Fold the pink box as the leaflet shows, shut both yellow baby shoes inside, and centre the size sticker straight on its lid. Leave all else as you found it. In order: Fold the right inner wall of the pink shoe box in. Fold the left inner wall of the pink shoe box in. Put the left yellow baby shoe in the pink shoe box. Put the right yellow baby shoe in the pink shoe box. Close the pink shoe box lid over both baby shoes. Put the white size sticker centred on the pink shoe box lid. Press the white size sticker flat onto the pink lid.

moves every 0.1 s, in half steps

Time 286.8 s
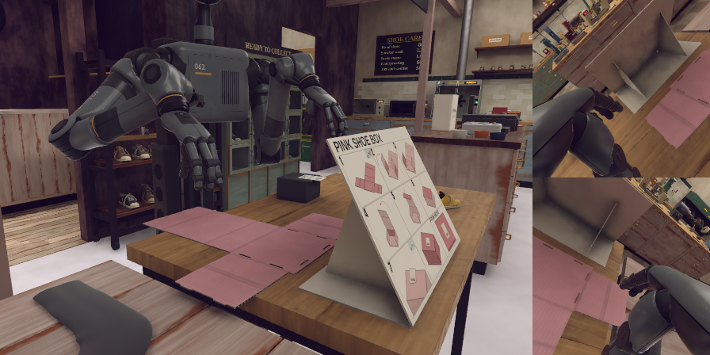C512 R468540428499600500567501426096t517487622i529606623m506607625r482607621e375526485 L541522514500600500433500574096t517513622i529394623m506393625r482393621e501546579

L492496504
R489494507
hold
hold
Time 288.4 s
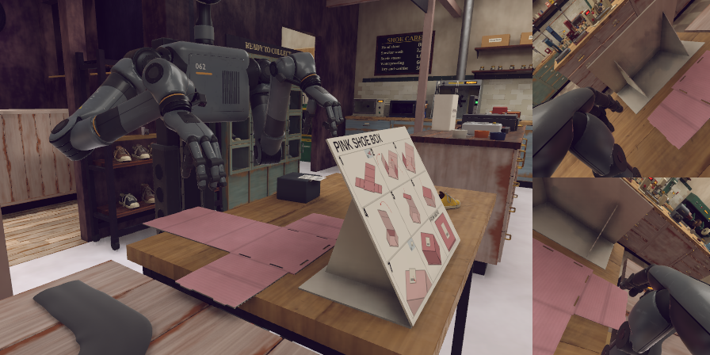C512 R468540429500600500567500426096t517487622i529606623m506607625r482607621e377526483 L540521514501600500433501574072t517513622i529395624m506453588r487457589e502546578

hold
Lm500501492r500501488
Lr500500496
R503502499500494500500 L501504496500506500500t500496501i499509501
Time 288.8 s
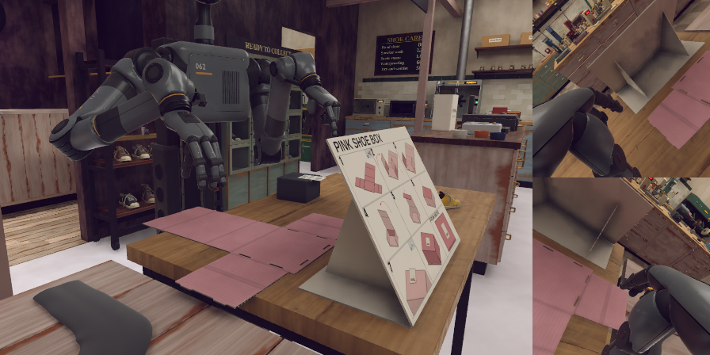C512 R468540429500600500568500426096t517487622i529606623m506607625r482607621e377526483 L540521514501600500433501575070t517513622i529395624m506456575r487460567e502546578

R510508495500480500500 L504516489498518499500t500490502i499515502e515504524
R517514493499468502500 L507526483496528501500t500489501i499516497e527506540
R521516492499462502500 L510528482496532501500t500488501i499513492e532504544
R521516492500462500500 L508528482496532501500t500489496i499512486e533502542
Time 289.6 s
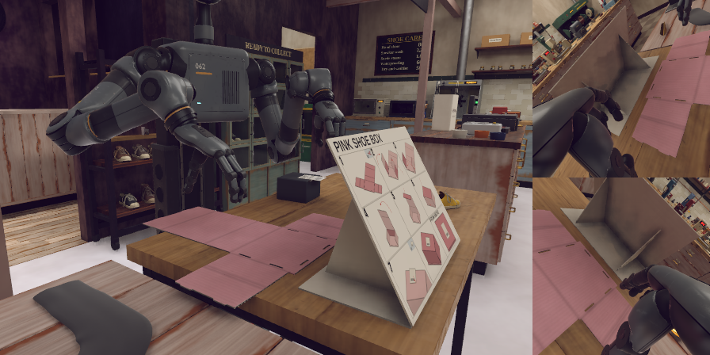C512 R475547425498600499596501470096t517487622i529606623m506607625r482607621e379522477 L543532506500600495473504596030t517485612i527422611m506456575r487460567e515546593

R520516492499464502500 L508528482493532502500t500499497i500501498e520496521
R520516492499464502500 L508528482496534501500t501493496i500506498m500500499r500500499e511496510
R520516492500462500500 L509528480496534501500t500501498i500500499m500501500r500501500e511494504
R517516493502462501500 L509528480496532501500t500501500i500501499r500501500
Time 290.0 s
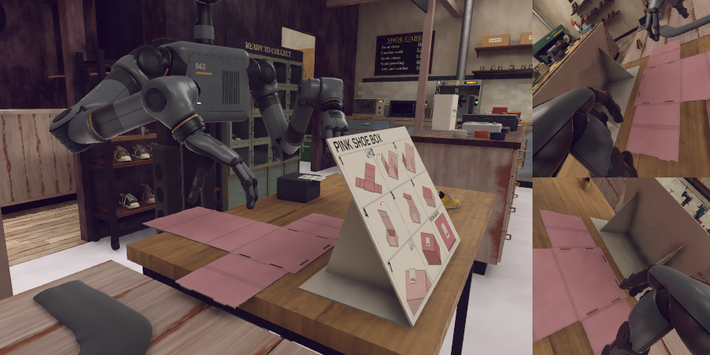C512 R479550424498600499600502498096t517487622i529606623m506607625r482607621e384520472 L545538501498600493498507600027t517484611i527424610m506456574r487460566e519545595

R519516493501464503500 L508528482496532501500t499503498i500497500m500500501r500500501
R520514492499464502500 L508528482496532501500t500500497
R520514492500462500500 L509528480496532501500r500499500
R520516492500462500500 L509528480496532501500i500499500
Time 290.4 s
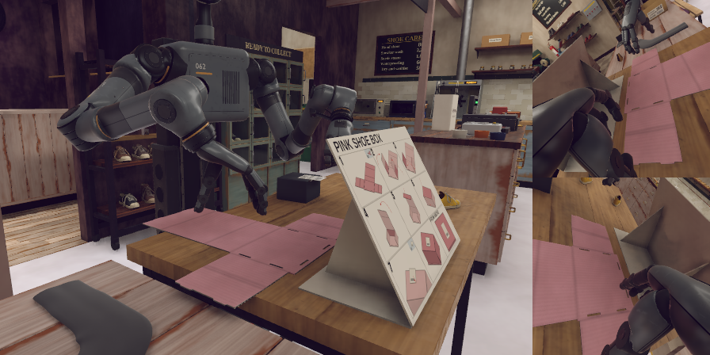C512 R483554422497600498596503526096t517487622i529606623m506607625r482607621e392518467 L547544497496599491522510597029t517485608i527422610m506456575r487460567e523543595

R520516492500462500500 L509528480496532501500
R519516493499462502500 L509528480494532500500
R518514491499464502500 L509526480494532498500
R520516492500464500500 L507530483496532499500
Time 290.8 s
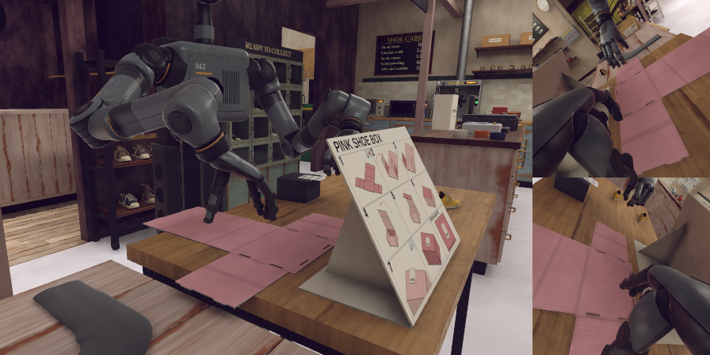C512 R487557420497600497585504552096t517487622i529606623m506607625r482607621e402515462 L548550492494599489545513588030t517486608i527422609m506456575r487459567e527541592

R520516492500462500500 L507534485497528501500
R520516492499462502500 L506542487497522501500
R518514491499464502500 L502554492498512499500
R517520493499466502500 L501562498
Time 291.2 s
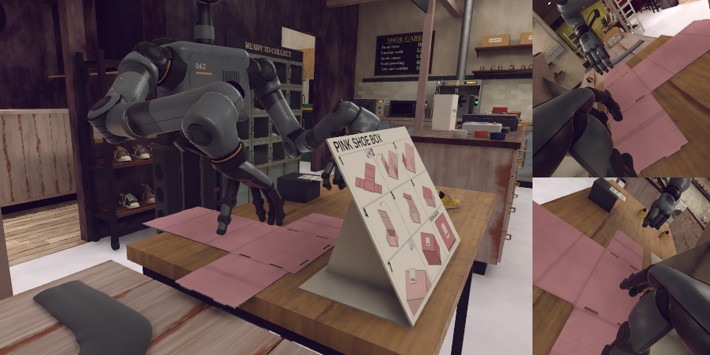C512 R491561418497600497568505574096t517487622i529606623m506607625r482607621e414512459 L549561490492599489557514581030t517486608i527422609m506456575r487459567e530539589

R514528494500470500500 L499566502
R511542497500478500500 L499568502e480512504
R507560498 L499570502
R503560499 L497558501
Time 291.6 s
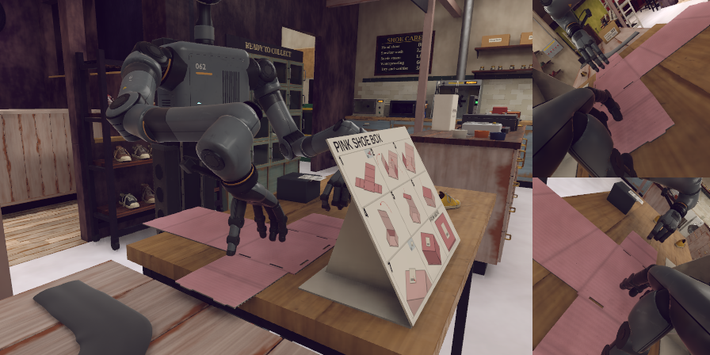C512 R494570418497600497557504582096t517487622i529606623m506607625r482607621e424511460 L549574490492599488557514581030t517486608i527422609m506456575r487459567e526541590

R498534499498500499500 L499530502
L500508500
hold
R500498500
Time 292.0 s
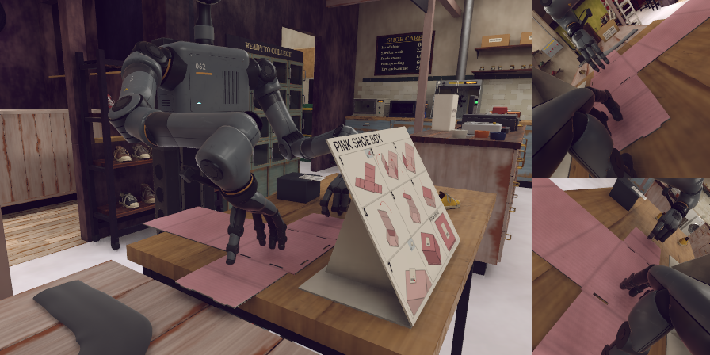C512 R493574418497600496557505582096t517487622i529606623m506607625r482607621e425512460 L549578490492599488557514581030t517486608i527422609m506456575r487459567e526541590

R500502500 L498500499
R497510503 L494504498
R494516504 L490508497
R497514503 L492510498
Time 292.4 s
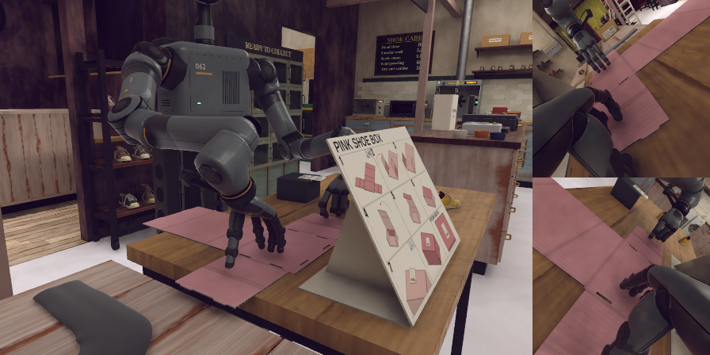C512 R493577418497600496557505582096t517487622i529606623m506607625r482607621e424513461 L548579490492599488557514581030t517486608i527422609m506456575r487459567e525542590

R499512502 L494508498
R500510500 L499508497
R500508500 L499510497
R500508500
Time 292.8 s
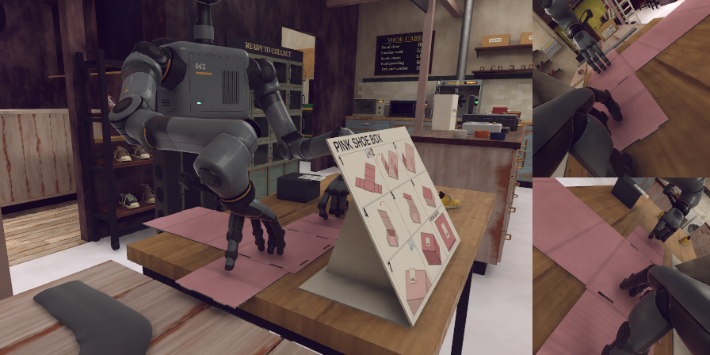C512 R493578418498600496557505582096t517487622i529606623m506607624r482607621e425513461 L548579489493599489557513581030t517485608i527422609m506456575r487459567e525542590

hold
hold
R500514500 L496508492
R500518500 L494508487
R501518498m500501501 L492508485
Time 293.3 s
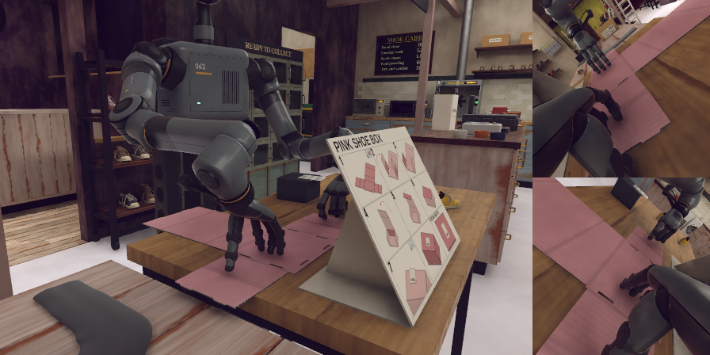C512 R493578418499600496557503582096t517487622i529606623m506607624r482607621e425513461 L547579488493599489557513581030t517485608i527422609m506456575r487459567e525542589

L492506485
L495500490
L499494496
L503484497
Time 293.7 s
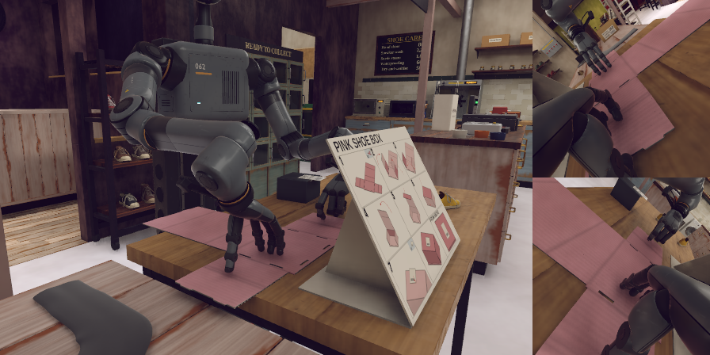C512 R492578418500600497557503582096t517487622i529606623m506607624r482607621e425513461 L546578487492599489557514581030t517486608i527422609m506456575r487459567e525542588

L503476497
Rm500500502 L499470496
L498468493
L497468491
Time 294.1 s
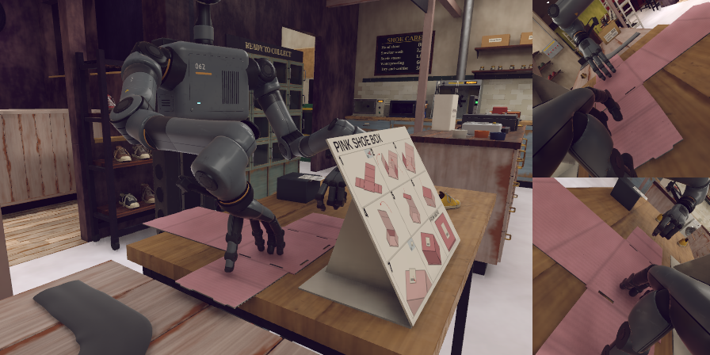C512 R492578418500600497557502582096t517487622i529606623m506607625r482607621e425513461 L545572486492599488557514581030t517486608i527422609m506456575r487459567e526541588

L495470488
L497476489
L497482491
hold
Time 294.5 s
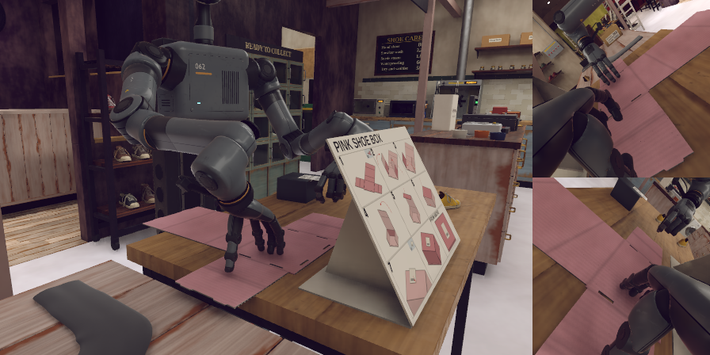C512 R492578418500600497557502582096t517487622i529606623m506607625r482607621e425513461 L544566485492599488557514581030t517486608i527422609m506456575r487459567e527540586

L501502496
L509520505
L512534514
L513542517
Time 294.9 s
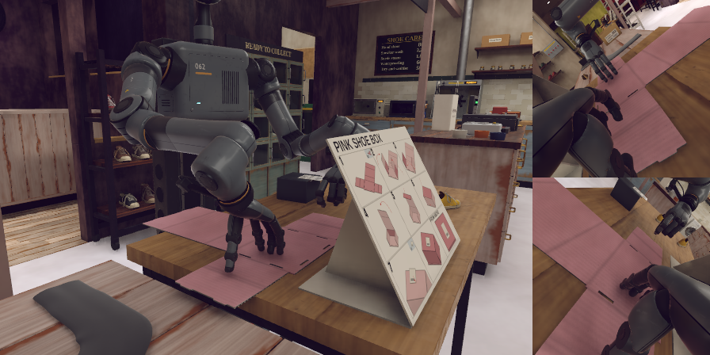C512 R493578418500600497557502582096t517487622i529606623m506607625r482607621e425513461 L546571487492599488557514581030t517486608i527422609m506456575r487459567e526541588

L512542514
L513536513
L511526512
L508522507
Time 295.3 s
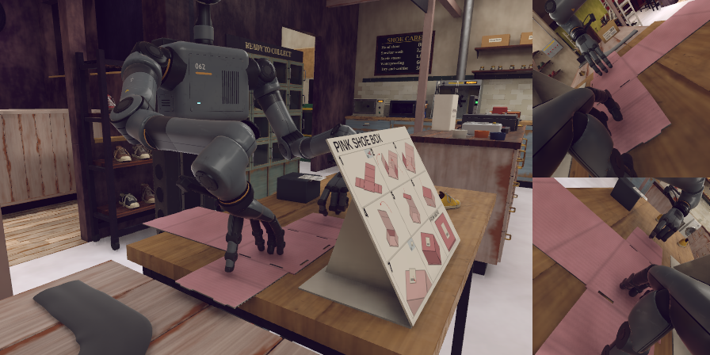C512 R493578418500600497557502582096t517487622i529606623m506607625r482607621e425513461 L548578490492599488557514581030t517486608i527422609m506456575r487459567e526541590

L504522501
Rm500501500 L498514493
L494506487
L493506483
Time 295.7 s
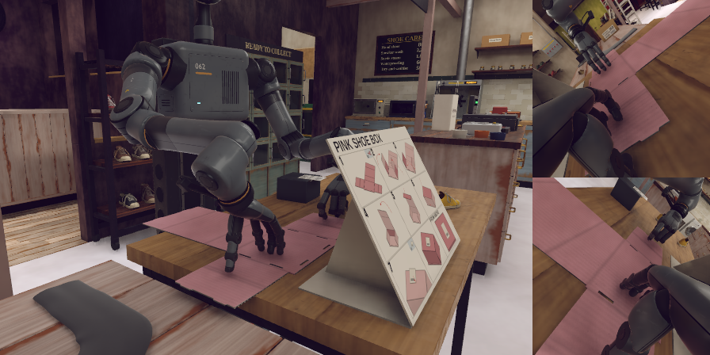C512 R493578418500600497557503582096t517487622i529606623m506607624r482607621e426513461 L547579489492599488557514581030t517486608i527422609m506456575r487459567e525541590

L492504485
Rm500501501 L495496490
L496486492
L497478491e496500492
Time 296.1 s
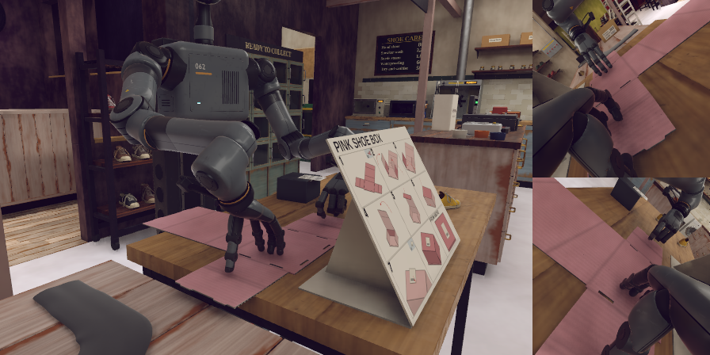C512 R493578418500600497557502582096t517487622i529606623m506607624r482607621e425513461 L546577487492599488557514581030t517486608i527422609m506456575r487459567e525541589

L495472488
L494468486
L494464486
L491460482
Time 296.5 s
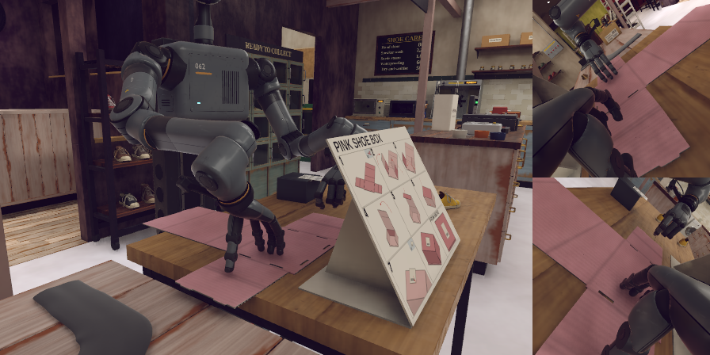C512 R492578418500600497557502582096t517487622i529606623m506607624r482607621e425513461 L544570484492599488557514581030t517486608i527422609m506456575r487459567e526541586

Rm500501502 L490454480
L488450477
L484448472
L481452467
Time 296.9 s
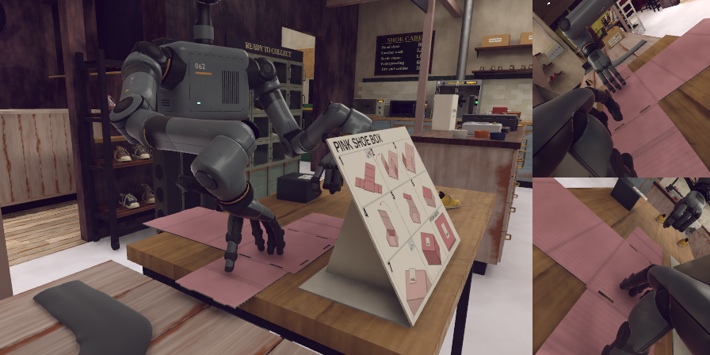C512 R492578418500600497557502582096t517487622i529606623m506607625r482607621e425513461 L541558480492599488557514581030t517486608i527422609m506456575r487459567e527539582

L481454462
Rm500501500 L477458459
L479468462e511484472
L501502496e520492511
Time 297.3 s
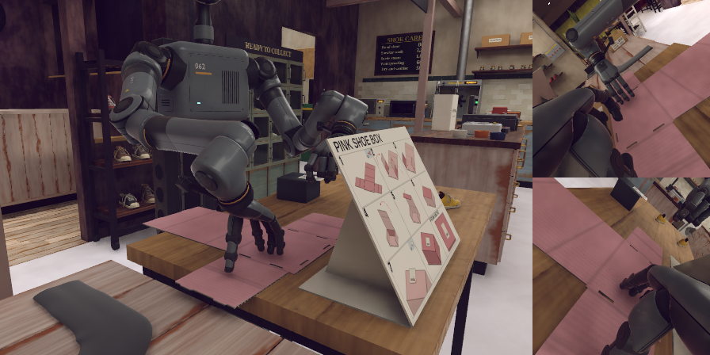C512 R492578418500600497557502582096t517487622i529606623m506608624r482607621e425513461 L536550472493599488557514581030t517486608i527422609m506456575r487459567e529536575

L530536537
L541560555
Rm500499501 L537564550
L521544528
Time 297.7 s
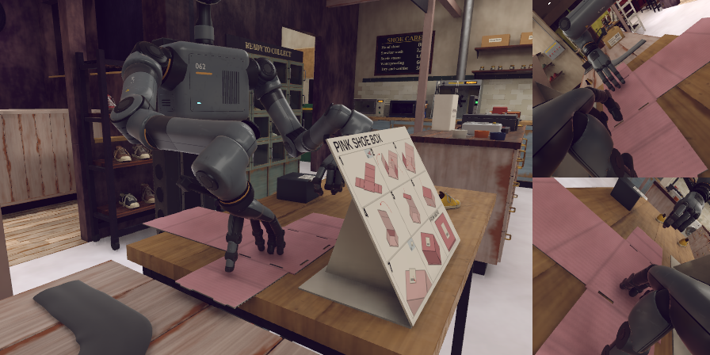C512 R493578418500600497557503582096t517487622i529606623m506607624r482607621e426513461 L543562483492599488556514581030t517486608i527422609m506456575r487459567e530538585

R500518500
Rm500501501 L503504499
L503502499
Rm500501501
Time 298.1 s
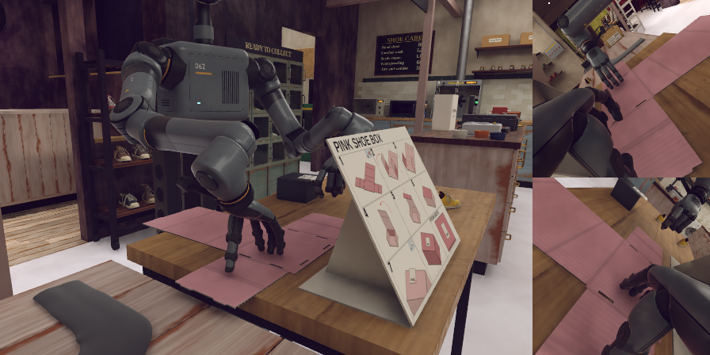C512 R493578418500600497557502582096t517487622i529606623m506607624r482607621e425513461 L543563483492599488557514581030t517486608i527422609m506456575r487459567e530538586

hold
L501502496
L504504495
hold
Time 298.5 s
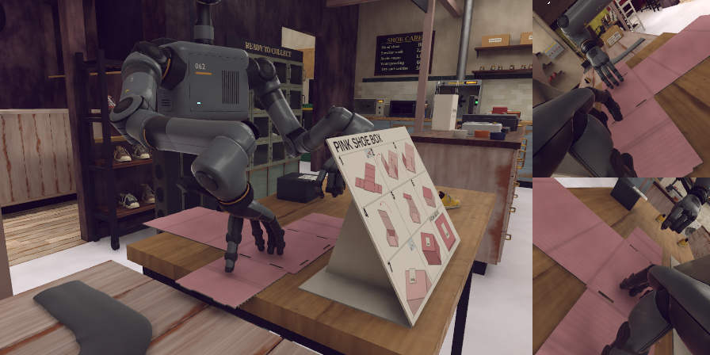C512 R493578418500600497557502582096t517487622i529606623m506607624r482607621e425513461 L544563483492599488557514581030t517486608i527422609m506456575r487459567e530538586

hold
hold
L513498517
L528496538
L539496555505500497500
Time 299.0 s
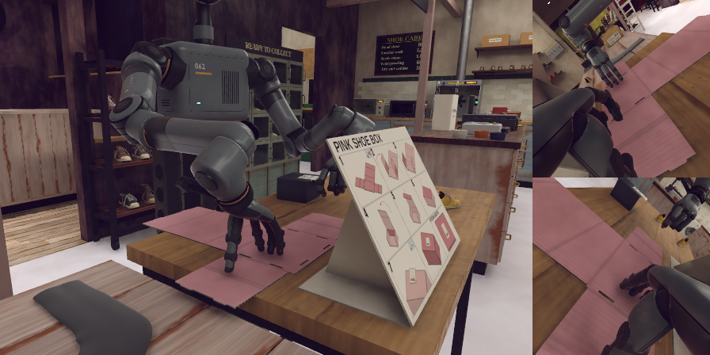C512 R492578418500600497557502582096t517487622i529606623m506608624r482607621e425513461 L546562487492599488557514581030t517486608i527422609m506456575r487459567e531538589

L544498565511500493500
L549500575518500489500
L551502584521500488500
Rm500501502 L554502587523500486500
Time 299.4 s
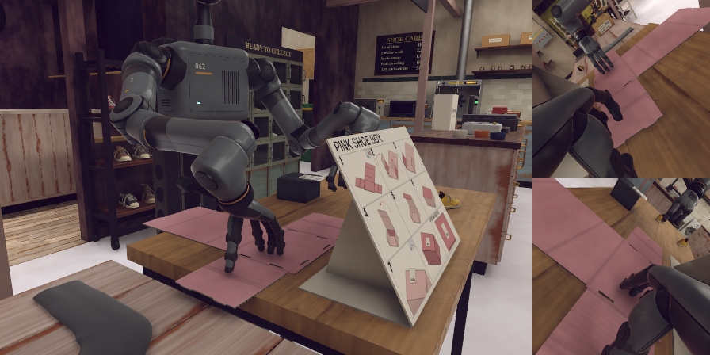C512 R492578418500600497557502582096t517487622i529606623m506607624r482607621e425513461 L556562503500600499557501582030t517486608i527422609m506456575r487459567e535537599

L556502587523500486500e517486543
L556504587523500486500e514486542
Rm500501501 L549504581521502486500
L530502550515502492500
